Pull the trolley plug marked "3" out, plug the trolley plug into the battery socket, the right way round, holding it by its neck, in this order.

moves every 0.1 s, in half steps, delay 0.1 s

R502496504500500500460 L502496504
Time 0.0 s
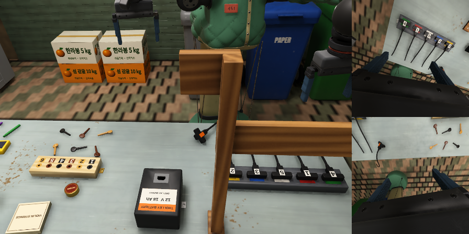C538 R465585456500600500401500489110e401514566 L596606398500600500401500489110e681565492

R500500504497500499460
R499506507494500496460
R495518513489500492460
R489530518483500488472
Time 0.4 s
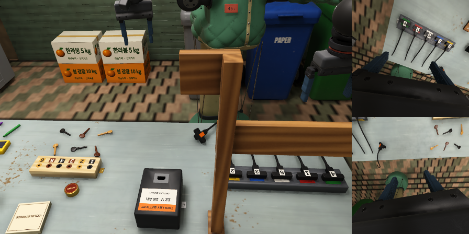C538 R465586457502600497401502489060e399516567 L596606398500600500401500489110e681564492

R486540522477500484500
R485544525474500481500
R489538523476500482500
R492528517483500488500
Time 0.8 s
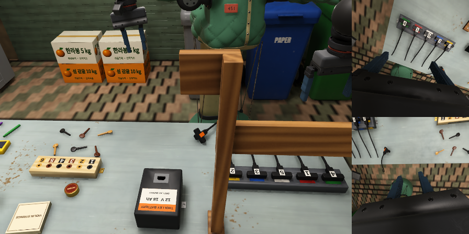C538 R461595461514597481401512488042e386538577 L596605398500600500401500489110e681564492

R496516511490500493500
R499512512493500494500
R494510516494502496500 L505498502
R493510514494500496500e491548509
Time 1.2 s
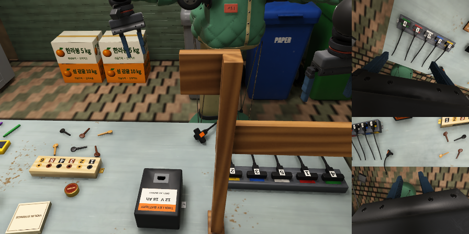C538 R460599463520594473402517487042e379560582 L596606398500600500401500489110e681565492

R501512511491498495500e501480517
R501510511491500495500e504446527
R501514511489502494500e504460527
R508530503485502492500e499486522 L504498503
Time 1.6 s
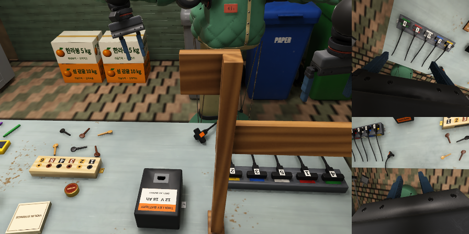C538 R460602464523592468403520486042e379561587 L596605398500600500401500489110e681565492

R518536496485502492500
R525528488491502495500
R532518483496502500500 L501498502
R534514482496502502500
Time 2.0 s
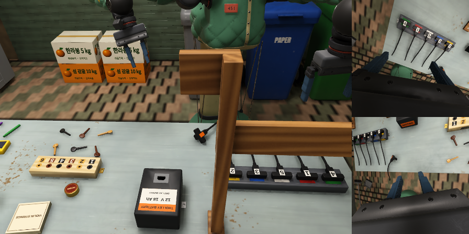C538 R464609462527588460404523485042e379558590 L596606398500600500401500489110e681565492

R532512483496502502500
R534510482496502502500e508692419
R535512479498504501500e524694409 L502496504
R540512477499504503500
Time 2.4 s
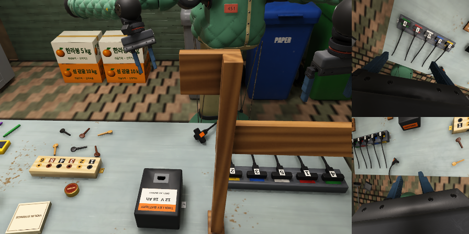C538 R471612457525587458403522487042e378583579 L596606398500600500401500489110e681565492

R540512477
R548514471498502505500
R566522458498504505500
R583528446498506505500
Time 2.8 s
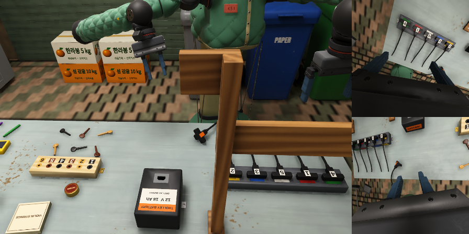C538 R480616451522587457403519489042e385610562 L596606398500600500401500489110e681565492

R589530441497506508500
R589532441497506508500e577560391 L501496502
R586532444496506506500e576546403
R585528445496508506500e580546407 L503494505
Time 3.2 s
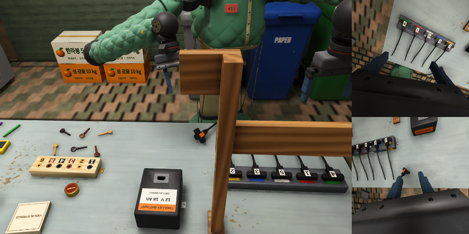C538 R498624438516588455401515493042e400627539 L596606398500600500401500489110e681565492

R586530444498508505500
R586530444498506505500
R585532445497506508500
R584532443497506508500
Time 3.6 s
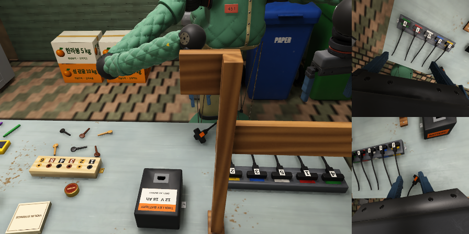C538 R517631425510588453401510498042e418636520 L596606398500600500401500489110e681565492

R586530442496506506500
R586530442496506506500
R586532444498506505500
R584532443498506505500
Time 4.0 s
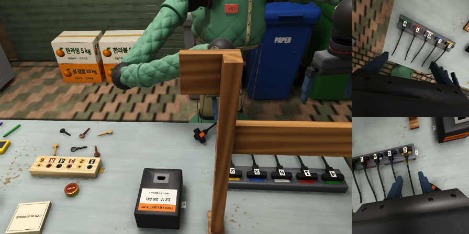C538 R535638413504588452400505502042e436641506 L596606398500600500401500489110e681564492

R584532443496506506500
R576534445496506506500e585506456
R560540450497504504500e571506467
R541546455499504503500
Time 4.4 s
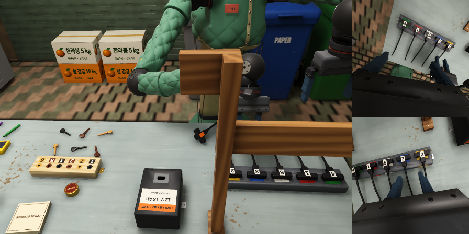C538 R552646400498587451400501506042e455643496 L596606398500600500401500489110e681564492

R520550462
R506544471
R500532480
R498514490
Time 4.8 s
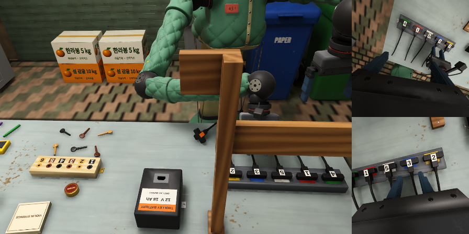C538 R556656393496587451400500508042e462645493 L596606398500600500401500489110e681564492

R499504498
R501498502498500501500
hold
hold
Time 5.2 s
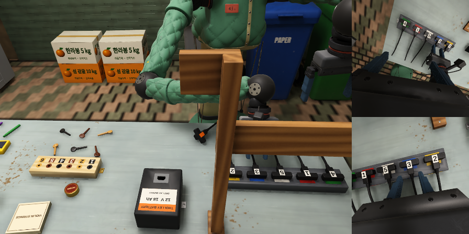C538 R556658392496587450400500508042e463646493 L596606398500600500401500489110e681564492

hold
hold
R502494504
hold
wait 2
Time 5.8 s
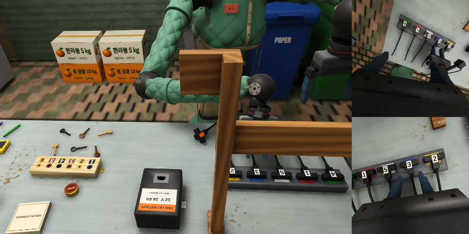C538 R556657392496587450400500508042e463646493 L596606398500600500401500489110e681564492

hold
R502496504
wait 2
R501496502
R500498500
R501504497
R499512494
R499522487
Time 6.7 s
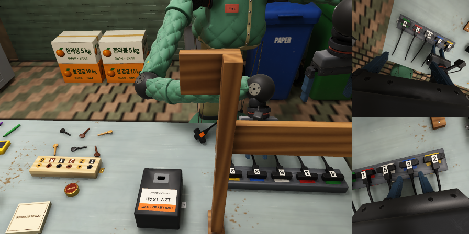C538 R556658392496587450400500508042e463646494 L596606398500600500401500489110e681564492

R498526486
R500522485
R501514488
R500508491
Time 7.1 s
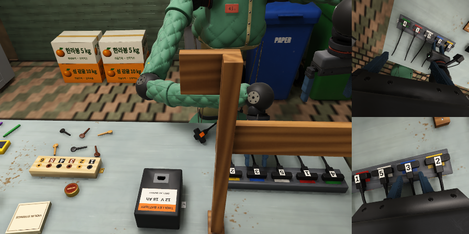C538 R555663388496587450400500508042e464648494 L596606398500600500401500489110e681564492

R500504496
hold
hold
hold
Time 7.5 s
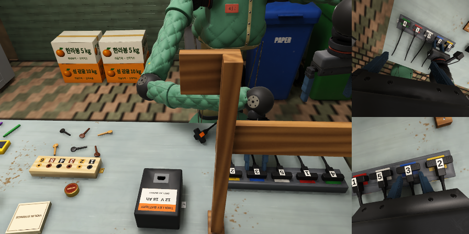C538 R555665387496587450400500508042e464648494 L596606398500600500401500489110e681564492

hold
R503496501500500500460
R503496501500500500460
R501496502500500500460
R502496504500500500461
hold
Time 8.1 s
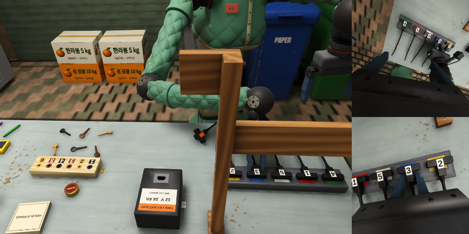C538 R555665386496587450400500508018e464648494 L596606398500600500401500489110e681564492

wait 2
R502492504
R501486506497500499500
R502480508496500500500
R502472508494500501500e501490493
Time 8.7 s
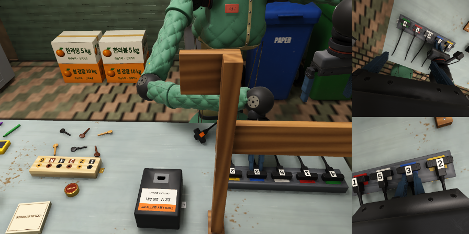C538 R555665387496586450400500508017e464648494 L596606398500600500401500489110e681564492

R502462508
R503452505500500500500
R503446505503500501500
R502452504504500500500
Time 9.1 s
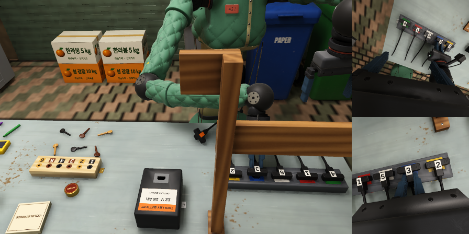C538 R555660387496585448400500507017e463646493 L596605398500600500401500489110e682564492

R501458497
R500464496502500499500
R500474500
hold
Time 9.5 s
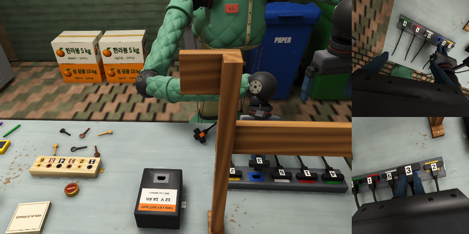C538 R555652387497587450400500507017e464642491 L596606398500600500401500489110e681564492

hold
hold
hold
hold
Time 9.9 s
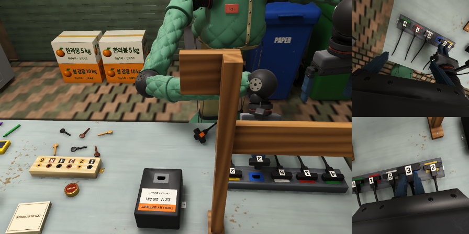C538 R555651387497587450400500507017e464642491 L596605398500600500401500489110e681564492

R491494500
R475490498
R450484497
R425480495
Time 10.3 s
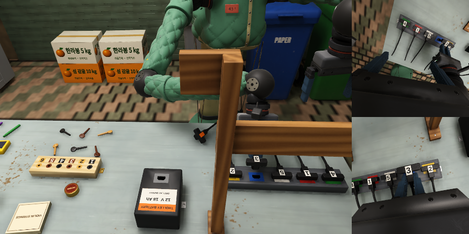C538 R551650386497587450400500507017e463642491 L596606398500600500401500489110e681564492

R406476493e447484518
R392474491e439480522
R390474492498500501500e443482524
R386476492e443484529
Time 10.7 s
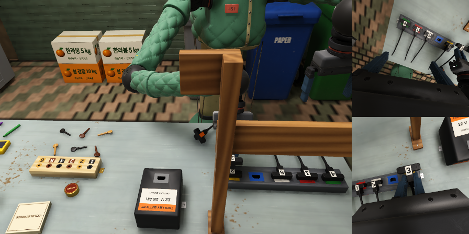C538 R531646384497586450400500507017e450638496 L596606398500600500401500489110e681564492

R390482492e447486529
R390490492e451488527
R385492490499500503500e452488529 L504498503
R389494490e456488529
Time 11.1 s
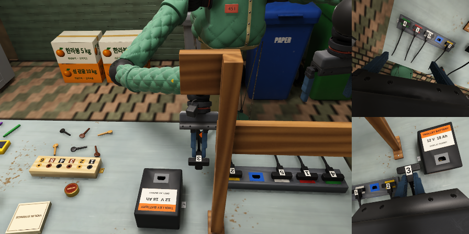C538 R506643381496586449400500507017e436635503 L596606398500600500401500489110e681564492

R399498492498500501500
R411504493
R434510496
R460514499
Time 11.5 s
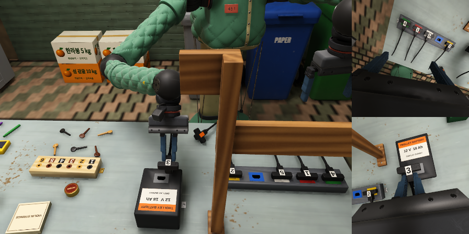C538 R486644379496586449400500507017e425632510 L596606398500600500401500489110e682564492

R483512501498502501500
R496508502
hold
hold
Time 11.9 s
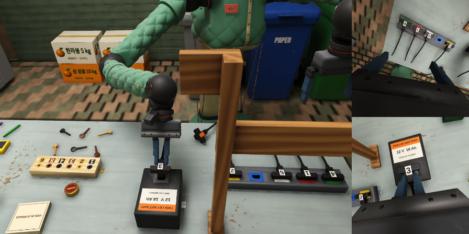C538 R482647379495585448400499508017e423633513 L596606398500600500401500489110e682565492

hold
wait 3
L502496504
hold
R504496503
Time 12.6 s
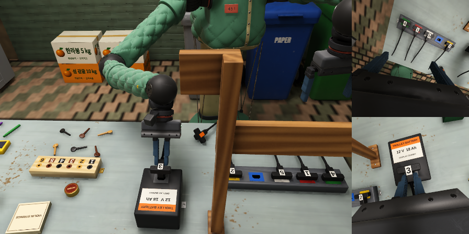C538 R482647379495585448400499508017e423633513 L596606398500600500401500489110e682565492

hold
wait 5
R499500503
R499504503501498497500
R499506503
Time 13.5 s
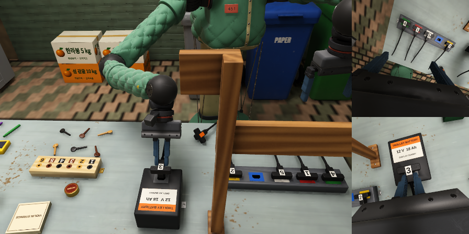C538 R482648379496586448400499508017e423633513 L596606398500600500401500489110e682564492

R499504503500500500500
R502504504
R504504503
R504504503
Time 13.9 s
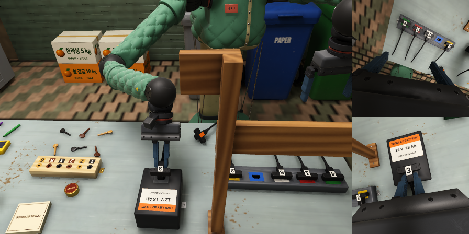C538 R482650379496586449400500507017e423634514 L596606398500600500401500489110e682564492

R501504502
R501504502
hold
hold
R502506499502500499500
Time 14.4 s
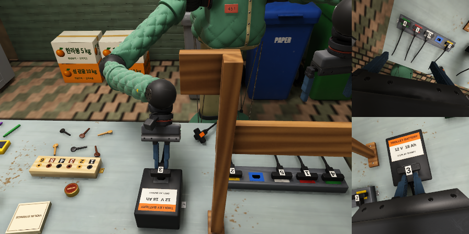C538 R482651379496586448400500507017e423634514 L596606398500600500401500489110e681565492

R502514499504500500500
R501520497
R502520495504500500500
R501520493
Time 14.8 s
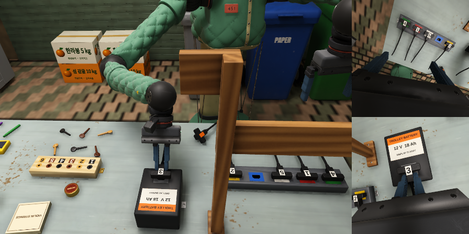C538 R482653379496586450400500507017e423635514 L596605398500600500401500489110e681565492

R501524493504500500500 L502500499
R500526491504500500500
R499524489
hold
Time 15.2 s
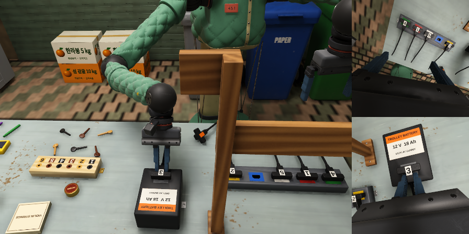C538 R482655379496588452400500507017e425635513 L596605398500600500401500489110e681565492

R500516491
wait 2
R500508496500500500500
R501500497502500499500
R500494500
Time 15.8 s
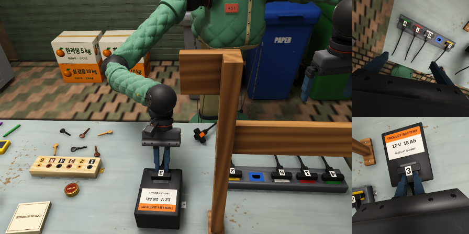C538 R482655379496588453400500507017e425635513 L596606398500600500401500489110e681565492

R501490502497498499500
R501494502
R503498501498500501500
R502498499
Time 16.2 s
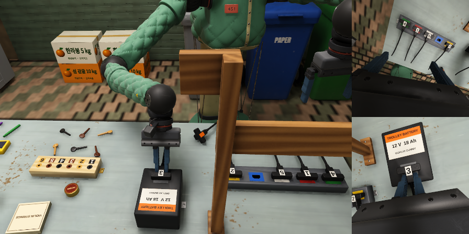C538 R482655379497589454400500507017e424635513 L596606398500600500401500489110e681565492

hold
hold
R502498499500500500525
hold
hold
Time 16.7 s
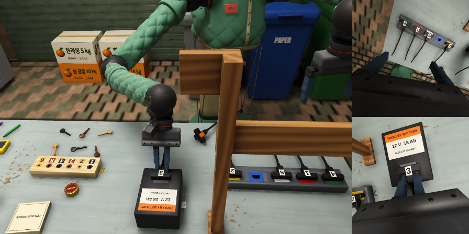C538 R482655379496589454400500507017e425635513 L596606398500600500401500489110e681565492

hold
R502496504
R500494504
hold
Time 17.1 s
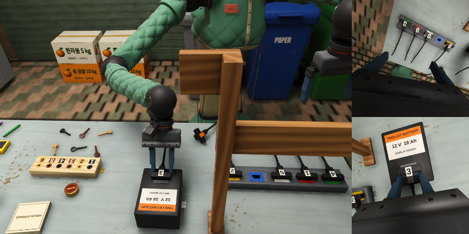C538 R482655378496589454400500507042e425635513 L596606398500600500401500489110e681565492

R502488508e506496493
R503480512
R503464521
R504452527
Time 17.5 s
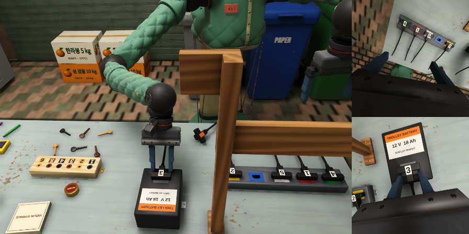C538 R482654379496588453400500507042e424634513 L596606398500600500401500489110e681565492

R505434529
R504422527
R503414525
R504418522
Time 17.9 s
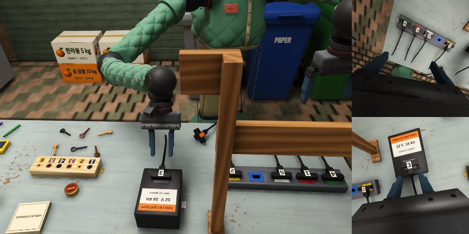C538 R482641385496588453400500507042e421630514 L596606398500600500401500489110e682565492

R504434518
R501456513
R501478506
R502492504
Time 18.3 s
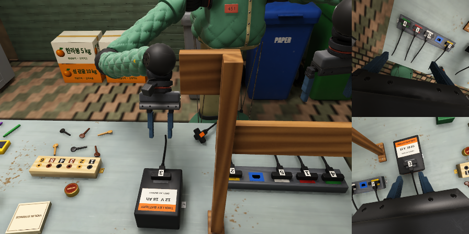C538 R482628388496588453400500507042e420626512 L596606398500600500401500489110e681565492

hold
hold
hold
hold
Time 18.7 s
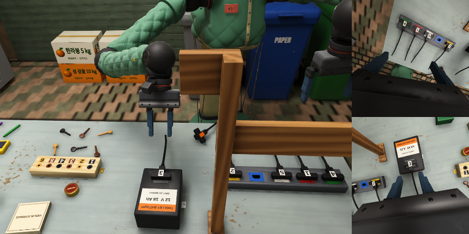C538 R482627388496588454400500507042e420625512 L596606398500600500401500489110e681565492

hold
hold
hold
hold
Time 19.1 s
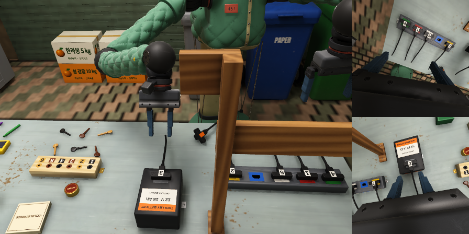C538 R482627388496589454400500507042e420625512 L596606398500600500401500489110e681565492

done
